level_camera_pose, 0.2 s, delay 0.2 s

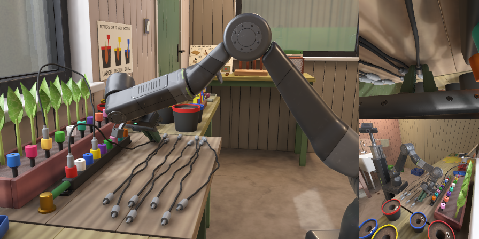R -78 297 1062, 36 75 56, -84 0 54, 12. Base. Camera 314, 0 22 98, 100 0 0
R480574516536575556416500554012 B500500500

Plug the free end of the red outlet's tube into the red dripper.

R478558507528583548421492561000
